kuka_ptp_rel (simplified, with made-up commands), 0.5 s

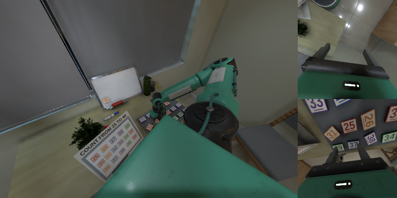R joints 75 87 -114 127 -105 64 58, 304 -410 838, -16 8 -98, -28 -96 -3, 63. L joints 154 65 -134 92 114 -105 21, 504 497 1304, 0 0 -100, 0 100 0, 110. Torso joints 689. Base. Head -50 45. Camera 105 -62 1482, 45 -54 -71, -77 -64 0

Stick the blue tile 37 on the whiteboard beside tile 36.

R: PTP_REL {A1 -3.54, A2 1.08, A3 -1.75, A4 -0.68, A5 -0.95, A6 -1.19, A7 -1.38}
